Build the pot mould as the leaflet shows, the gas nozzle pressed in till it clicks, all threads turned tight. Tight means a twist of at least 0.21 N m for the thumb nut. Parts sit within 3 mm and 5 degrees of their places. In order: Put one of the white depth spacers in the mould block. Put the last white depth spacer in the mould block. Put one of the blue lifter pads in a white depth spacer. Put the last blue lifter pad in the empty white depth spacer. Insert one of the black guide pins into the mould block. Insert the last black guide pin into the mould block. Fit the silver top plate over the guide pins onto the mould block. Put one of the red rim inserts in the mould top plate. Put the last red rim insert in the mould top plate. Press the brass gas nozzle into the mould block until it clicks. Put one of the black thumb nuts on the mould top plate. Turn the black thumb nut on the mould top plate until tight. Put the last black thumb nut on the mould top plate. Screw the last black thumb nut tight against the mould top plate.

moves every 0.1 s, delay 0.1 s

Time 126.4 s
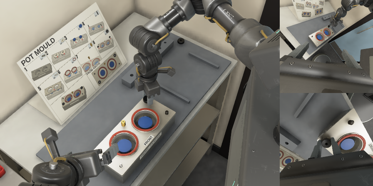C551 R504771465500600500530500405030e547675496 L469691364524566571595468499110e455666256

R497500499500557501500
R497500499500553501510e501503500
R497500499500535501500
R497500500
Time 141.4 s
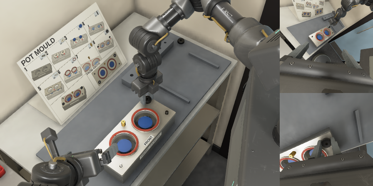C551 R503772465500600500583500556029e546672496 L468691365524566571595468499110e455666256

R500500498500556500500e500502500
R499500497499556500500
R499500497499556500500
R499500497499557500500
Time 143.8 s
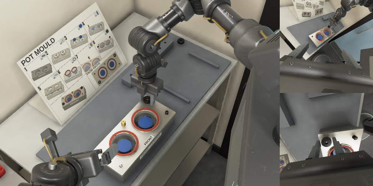C551 R503772465500600500590500456039e547674496 L468691364524566572595468499110e455666256

R500499500500444500500
R501500500501445500500
R500500500500445500500
R500500500500444500500e497495499
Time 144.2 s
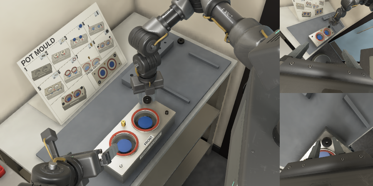C551 R503772465500600500593500536039e546673496 L468691364524566572595468499110e455666256

R500500500500443501500
R500499499500443501500
R500499500500445500500
R500500500500445500500e497494499
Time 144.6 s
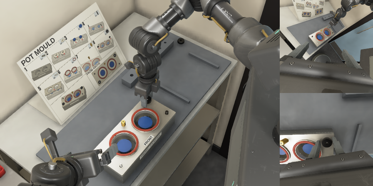C551 R503772464500600500535501593039e545671496 L468691364524566572595468499110e455666256

R500500500500445500500
R500500500500444500500
R500500500500447500500
R500500500500468501500
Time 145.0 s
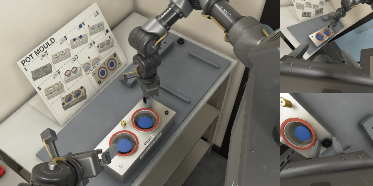C551 R503772464500600500455500589039e544669495 L468691364524566572595468499110e455666256

R500500500500488501500
R501500500500498500500
hold
R500499499500501500477
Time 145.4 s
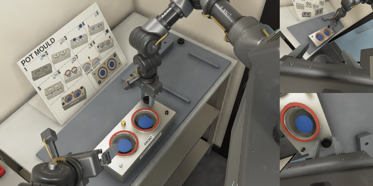C551 R503772465500600500431500572039e544669495 L468691364524566572595468499110e455666256

R499499500500502500500
R500500500500506500461e497497499
R500500500500523500500
R500500500500540500500
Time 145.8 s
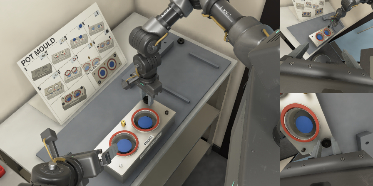C551 R503772464500600500434500575030e544668495 L468691364524566572595468499110e455666256

R500500500500548500500
R501500500500550500500
R501500499500550500500e501504500
R501500499500551500500
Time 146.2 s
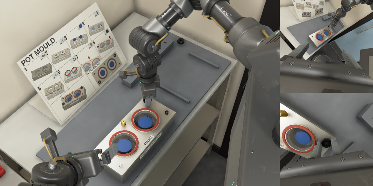C551 R503772465500600500493500600030e545670496 L468691365524566571595468499110e455666256

R501500499499550500500
R501500498499550500500e501504500
R501500498499549500500
R500500498499550500500
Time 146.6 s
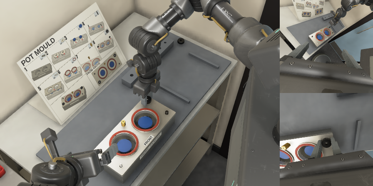C551 R503772465500600500563500578030e545672496 L468691365524566571595468499110e455666256

R500500497499550500500
R500500497499549500500e500501500
R500500497499549500500
R499500497499550500500
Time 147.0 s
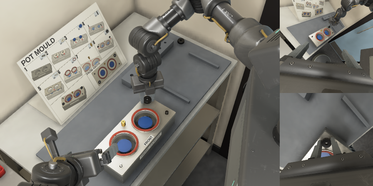C551 R504772465500600500599500515030e546673496 L468691365524566571595468499110e455666256

R499500497499551500500
R499500497499548500500
R498500497499539501500
R498500497499530501500e500499500
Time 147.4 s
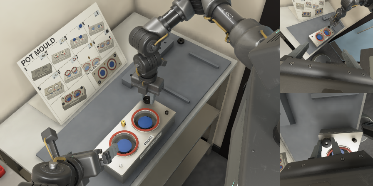C551 R504772465500600500584500445030e547675496 L468691365524566571595468499110e455666256

R498500497499526501500
R498500498499525501500
R498500498500524501500
R497500498500524501500
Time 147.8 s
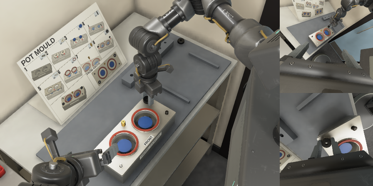C551 R504772465500600500554500416030e547675496 L468691365524566571595468499110e455666256

R497500498500520501500
R497500498500516501500
R497500498500515501500
R497500498500515501500
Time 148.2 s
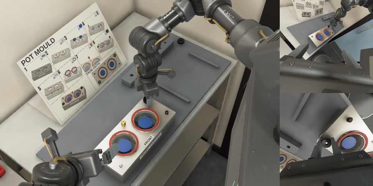C551 R504772465500600500527500404030e547676496 L469691365524566571595468499110e455666256

R497500498499511501500
R498500499499507501500
R498500499500505500500
R499500499500505500500
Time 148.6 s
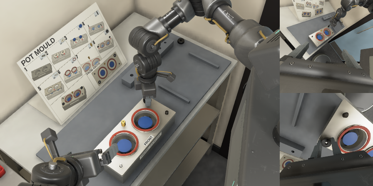C551 R504772465500600500512500401030e548676496 L468691364524566572595468499110e455666256

R499500499500505500500
R499500499500505501500
hold
R499500499499502500500
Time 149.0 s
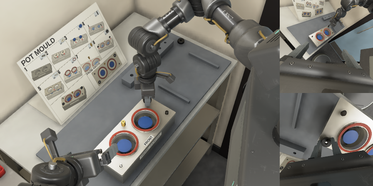C551 R503772465500600500505500400029e548677496 L468691364524566572595468499110e455666256

hold
R500500499500500500500
hold
hold
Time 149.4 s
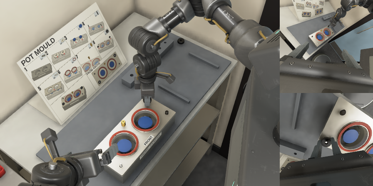C551 R503772465500600500503500400029e548677496 L468691364524566572595468499110e455666256

R500500499500502500510
R500500499500501500500
R500500499500481500500
R500500500500458500500e498494500
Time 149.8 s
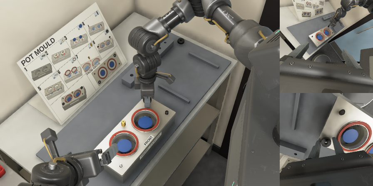C551 R503772464500600500502500400039e547677496 L468691364524566572595468499110e455666256

R500500500500447500500
R500500500500445500500
R500500500500445500500
R500500500500445500500e499496500
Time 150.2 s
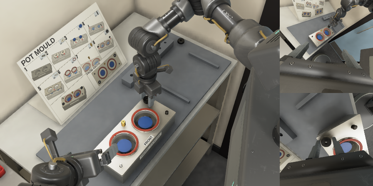C551 R503772464500600500566500425039e547675496 L468691364524566572595468499110e455666256

R500500500500445500500
R500500500500446500500
R500500500500445501500e499495500
R500499500500445501500
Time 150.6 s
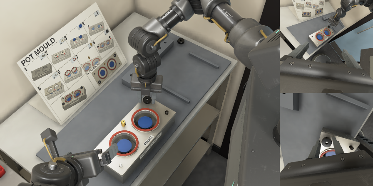C551 R503772464500600500600500496039e546674496 L468691364524566572595468499110e455666256

R501499500500445500500
R500500500500445500500
R500500500500445500500e497495499
R500500500500445500500
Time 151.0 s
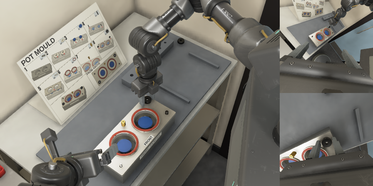C551 R503772464500600499571500571039e546672496 L468691364524566572595468499110e455666256

R500500500500445500500
R500500500500444501500e498495499
R500499500500445501500
R501500500500445500500
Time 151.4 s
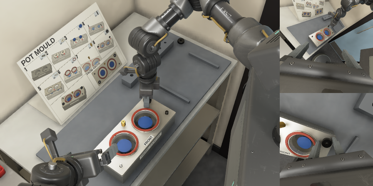C551 R503772464500600499497501600039e545670496 L468691364524566572595468499110e455666256

R500500500500445500500
R500500500500446500500e497494499
R500500499500445500500
R500499499500449500500e501503501 Le499500500
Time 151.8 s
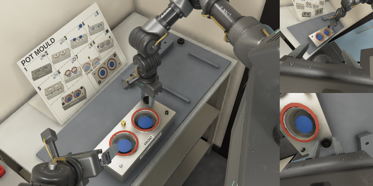C551 R503772465500600499425500566039e544668495 L468691364524566572595468499110e455666256

R500499500500468500500
R501500501500488500500
hold
hold
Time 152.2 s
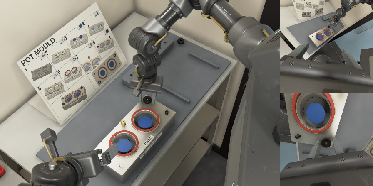C551 R503772464500600500403500522039e544669495 L468691364524566572595468499110e455666256

R500500500500502500477
R500500500500505500461
R500500500500514500500
R499500500500524501500
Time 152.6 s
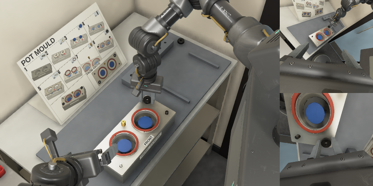C551 R504772464500600499403501525031e544669495 L468691364524566572595468499110e455666256

R500500500500497500500
hold
hold
hold
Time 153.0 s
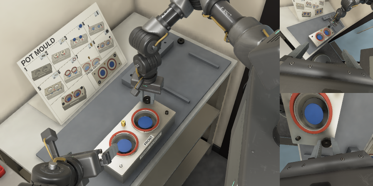C551 R503772464500600499405500530030e544670495 L468691364524566572595468499110e455666256

hold
R500500500500505500500
R500500500500511500500
R500500500500514500500
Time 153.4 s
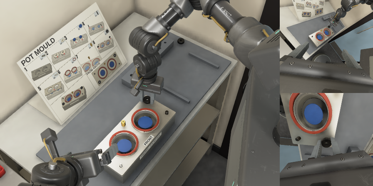C551 R503772464500600499406500533030e544670495 L468691364524566572595468499110e455666256

R500500500500515500500
R500500500500515500500
R500500500500514500500
R500500500500508500500
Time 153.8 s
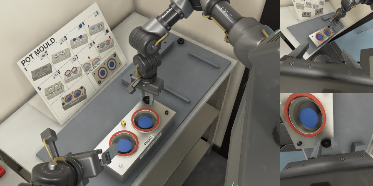C551 R503772464500600499414500552029e545670496 L468691364524566572595468499110e455666256

hold
hold
R500500500500502500510
hold
hold
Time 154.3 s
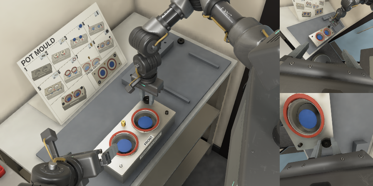C551 R503772464500600499417500555029e545671496 L468691364524566572595468499110e455666256

hold
R500494500
R500485500500501500500
R501481501500506500500
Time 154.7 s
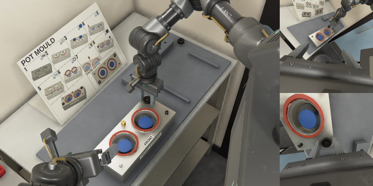C551 R503771465500600499417500556039e545670496 L468691364524566572595468499110e455666256

R502485502499513501500e508490504
R502490505499517501500
R503493509499519502500
R504494513499519502500
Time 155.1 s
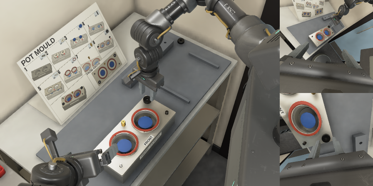C551 R504765466499600499427500569039e548666497 L468691364524566572595468498110e455666256

R506495517499518502500
R508496521499519502500
R509498524499519502500
R509499526499519502500
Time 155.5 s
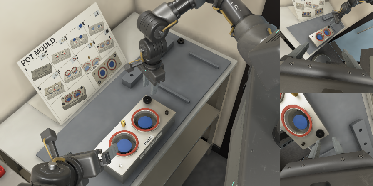C551 R506763473495600498450499586039e558666500 L468691364524566572595468499110e455666256

R509500526499519502500
R509500525500519502503
R509500523500518502500
R508500522500519502500
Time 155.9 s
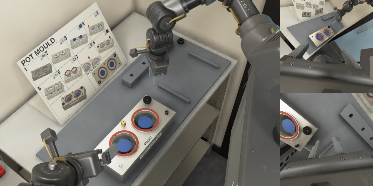C551 R510762484492600499476499597039e568667502 L468691364524566572595468499110e455666256

R508500521499519503500
R508500522500519503500
R508500522500519502500
R508500522501518502500
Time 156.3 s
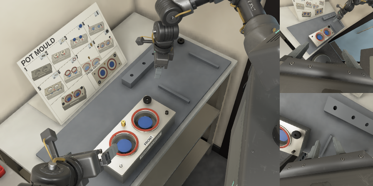C551 R514762493488599501504500600042e577668503 L468691364524566572595468499110e455666256

R508500522501518502500
R508500523501519502500
R508500522502519502500
R508500522502519502500
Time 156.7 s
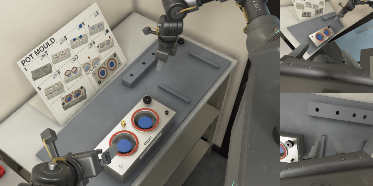C551 R517763503486599505532499595042e582669503 L468691364524566572595468499110e455666256

R508500522501518502500
R508500522501518502500
R509500522502519502500
R508500522502519502500
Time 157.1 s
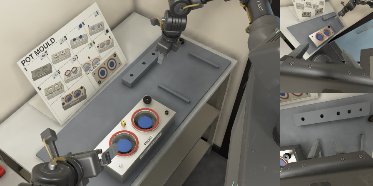C551 R521763512485598511557499582042e587669503 L468691364524566572595468499110e455666256

R508500523502519502500
R509500522501518502503
R509500522501518502500
R509500522502519501500
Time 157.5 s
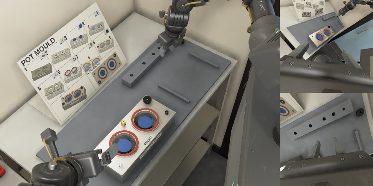C551 R525763522487598517578499563042e589669502 L468691364524566572595468499110e455666256

R509500522503519500500
R509500522503519500500
R509500522503519500500
R510500523503519500500e494498501
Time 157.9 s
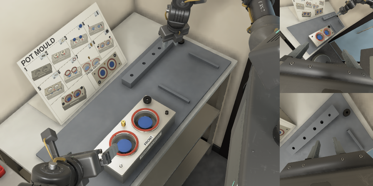C551 R529763532491597524592499539045e588670502 L468691364524566572595468499110e455666256

R510500523503518500500e492497502
R507500518502514501500
R503500508501507500500
hold
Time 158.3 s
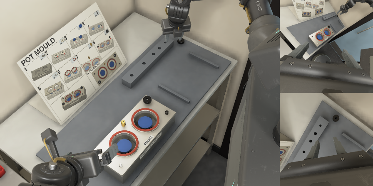C551 R533763541497596528599498514045e586669503 L468691364524566571595468499110e455666256

R500500499500500500500
hold
R502500506501504500500
R504501516502510501500
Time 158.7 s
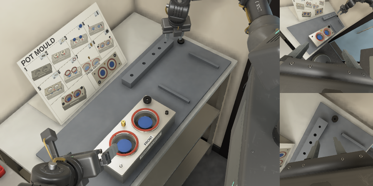C551 R533763541498596529599498512045e585669503 L468691364524566572595468499110e455666256

R506503522502516501500
R507504523502518501500
R508505520502519500503
R508507517503519500500
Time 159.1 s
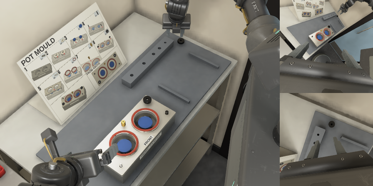C551 R535764549503595531600499492045e581670503 L468691364524566572595468499110e455666256

R508508515503519500500
R508509513502519500500
R507511511502518499500
R506513509503518499500
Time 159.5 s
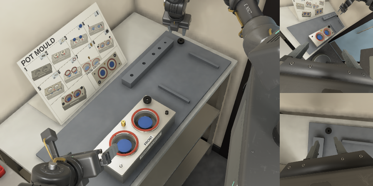C551 R539768556512594532593500464048e573673502 L468691364524566572595468499110e455666256

R504512506502517499500
R504510504502514499500
R502506502501509499500
R501503500
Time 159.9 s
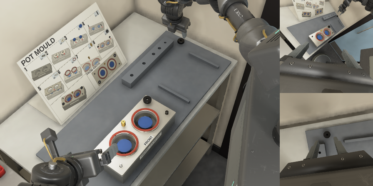C551 R541773559521593530582500442048e564678500 L468691364524566572595468499110e455666256

hold
hold
hold
R502509503
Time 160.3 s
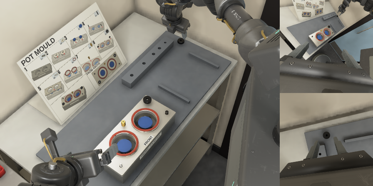C551 R541774559523593530580500440048e562679500 L468691364524566572595468499110e455666256

R505518505
R506523507
R506523507
R505521506
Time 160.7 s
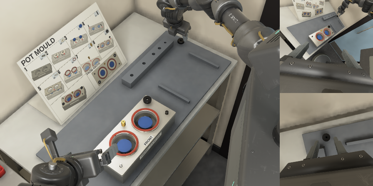C551 R543780561523593530580500440048e559684499 L468691364524566572595468499110e455666256

R504517506501499501500
R502510504
R501503501
hold
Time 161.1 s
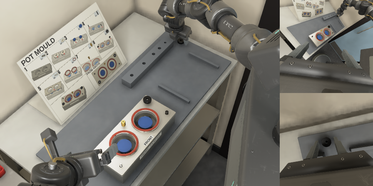C551 R545787563522593530580501440048e556691496 L468691364524566572595468499110e455666256

R500499500500500500460
R500499500500500500460
R500500500500500500460
R500500500500500500460
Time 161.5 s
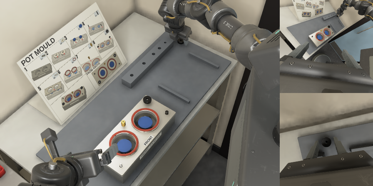C551 R545787563522593530580501441041e556691496 L468691364524566572595468499110e455666256

hold
hold
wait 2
R500488500
R500476500
